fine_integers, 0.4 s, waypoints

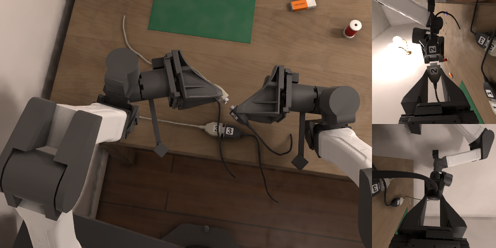R 448 68 135, -20 98 8, 0 -8 100, 30. L 464 126 142, 47 -88 -10, -2 10 -99, 30. Camera 214 112 856, 24 7 -97, 29 -96 0
44813,6832,13545,2188,-20342,-22008,2994,46427,12594,14201,-4769,20464,-18369,2996

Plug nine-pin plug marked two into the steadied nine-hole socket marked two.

44726,6810,13722,2088,-20197,-22033,1994,46397,12576,14209,-4647,20423,-18390,1995
